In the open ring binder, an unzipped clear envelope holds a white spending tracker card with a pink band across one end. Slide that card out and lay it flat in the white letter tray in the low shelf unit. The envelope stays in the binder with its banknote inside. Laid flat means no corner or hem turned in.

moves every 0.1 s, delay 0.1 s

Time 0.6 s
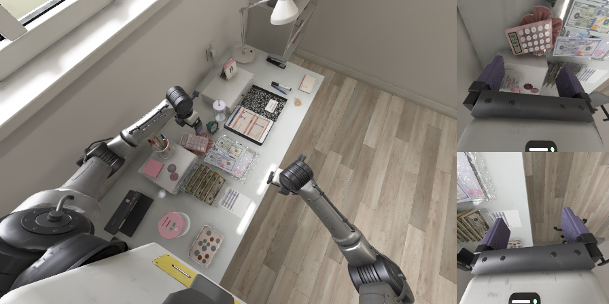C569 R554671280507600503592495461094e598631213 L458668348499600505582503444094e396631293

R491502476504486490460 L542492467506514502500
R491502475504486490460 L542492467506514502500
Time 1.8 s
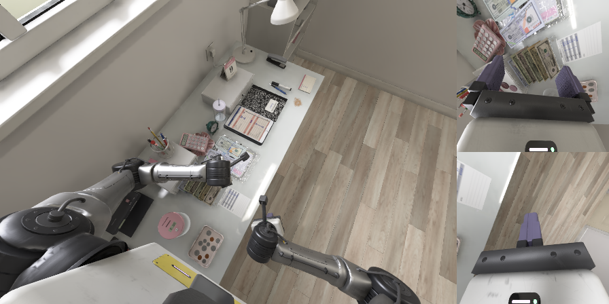C569 R541673248539584537587453516000e600632203 L495666293503595531534528410094e414644284

R493501485503491493500 L513503465504510501500
R495501489502494496500 L509503476502507501500
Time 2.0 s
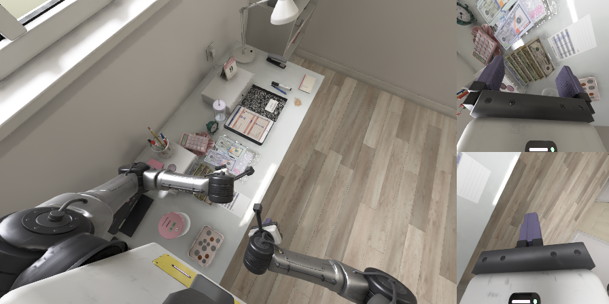C569 R540673244541581543582447521000e599633202 L498667283505594534526532409094e418647282

R497500494501497498500 L504502487501503501500
R499500498500499499500
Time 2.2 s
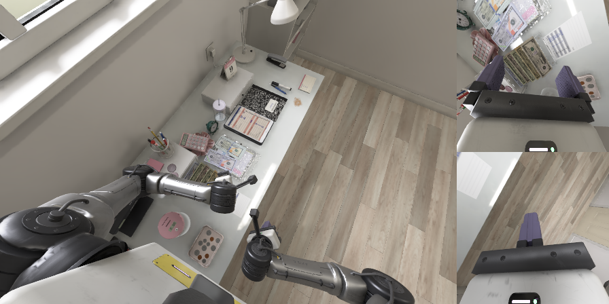C569 R539673242541579545580445524000e599634202 L500667279506593535522533408094e420648280

L500500499500500500500
hold
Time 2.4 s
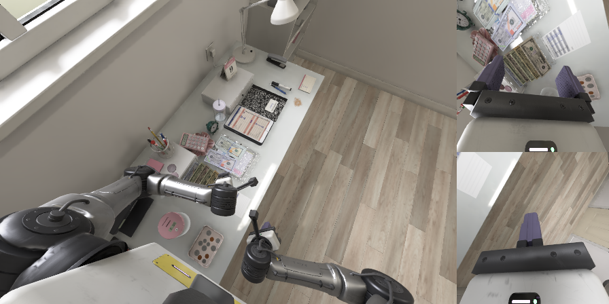C569 R539673242541579545580444524000e599634202 L500668279505593536522534408094e421648280

hold
B501500502
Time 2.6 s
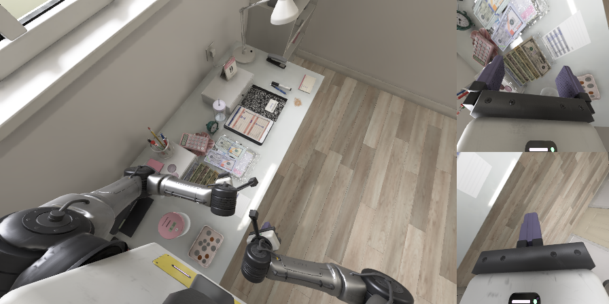C569 R539673242541579545580444524000e599634202 L500668278506593536522534408094e421648280

L500500501 B503500507
R500500501 B506500514
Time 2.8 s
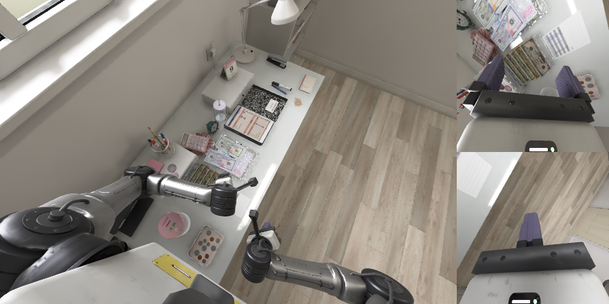C569 R539673242541579545580444524000e599634201 L500668278506593536522534408094e421648280

B509499521
B513499528
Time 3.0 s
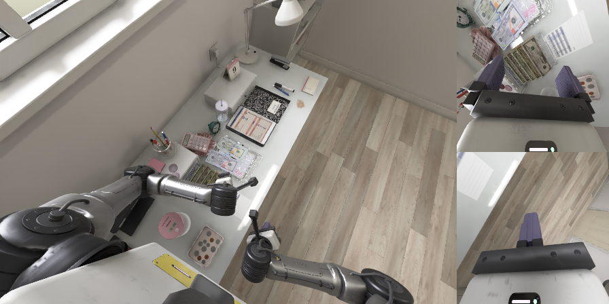C569 R539673242541579545580444524000e599634200 L500668279506593536522534408094e421648280

B517499534
B520498541
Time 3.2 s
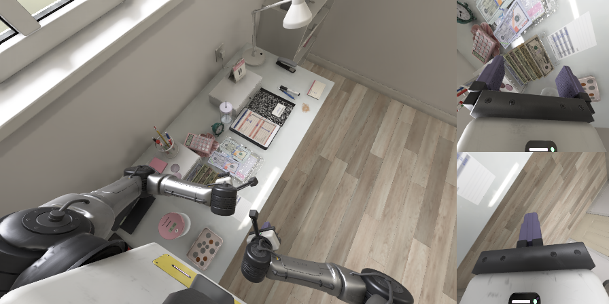C569 R539673242542579545580444524000e599634202 L500668279506593536522534408094e421648280

B523497547
B526496553
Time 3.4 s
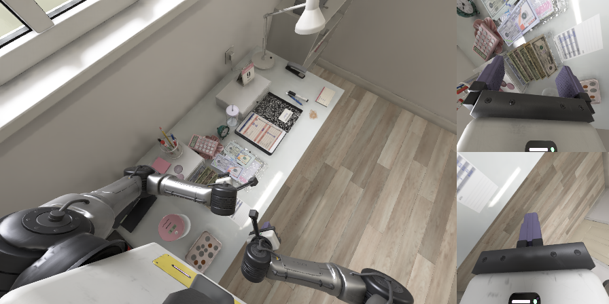C569 R539673242542579545580444524000e598634199 L500668279506593536522534408094e422648280

B529494558
B532492563
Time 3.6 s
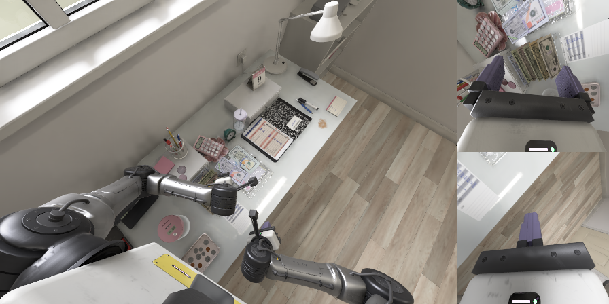C569 R539673242542579545580444524000e598634198 L500668279506593536522534408094e422648280

B535490567
B538487572
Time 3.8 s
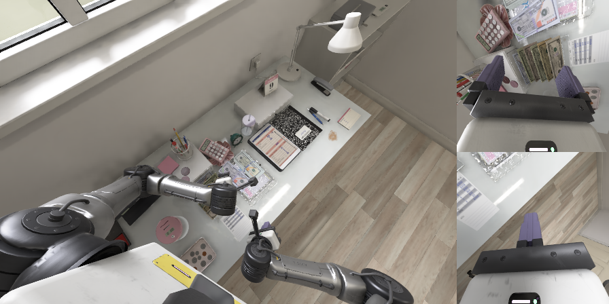C569 R539673242542579545580444524000e597634197 L500668279506593536522534408094e421648280

B540484576
B541481578
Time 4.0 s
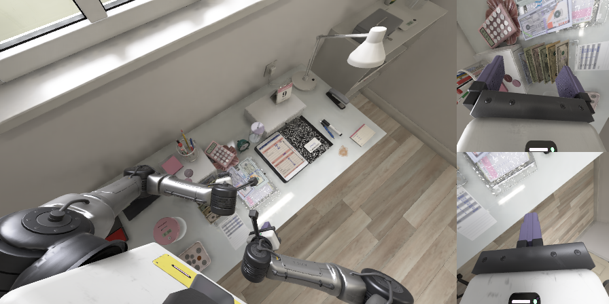C569 R539673242542579545580444524000e597634197 L500668279506593536522534408094e421648280

B542477581
B542474583
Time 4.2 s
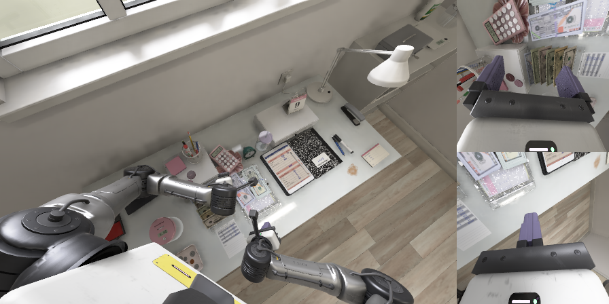C569 R539673242542579545580444524000e597634197 L500668279506593536522534408094e421648280

B541471585
B539468585
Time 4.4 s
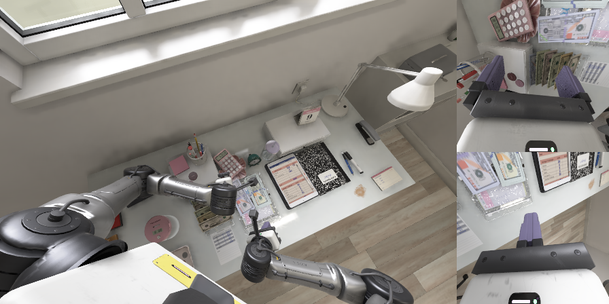C569 R539673242542579545580444524000e596634197 L500668279506593535522534408094e421648281

B538465585
L500500499 B536463585
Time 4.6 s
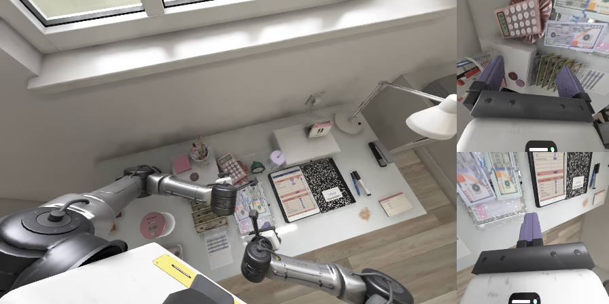C569 R539673242542579545580444524000e596634197 L500668279506593535522534408094e421648281

B532462584
B528461583
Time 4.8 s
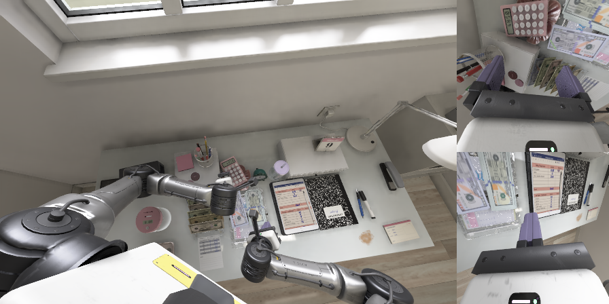C569 R539673242542579545580444524000e596634198 L500667279506593536522534408094e421648281

B525461581
B522462578
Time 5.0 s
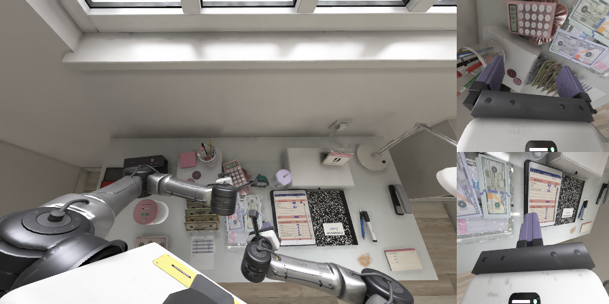C569 R539673242542579545580444524000e596634198 L500667279506593535522534408094e421648282

B518463574
B514465571
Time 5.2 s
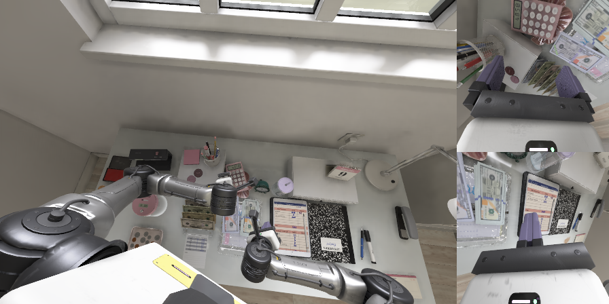C569 R539673242542579545580444524000e597634199 L500667279506593536522534408094e421648282

B512467567
B509470562
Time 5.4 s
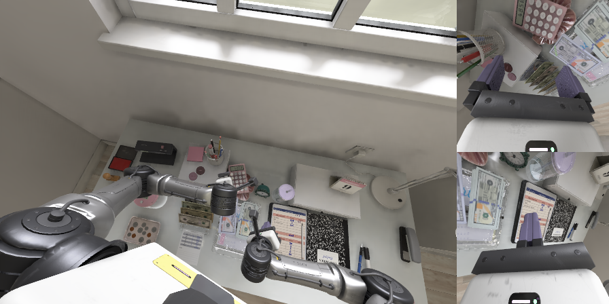C569 R539673242542579545580444524000e597634199 L500667279506593535522533408094e421648282

B506473557
B505476551
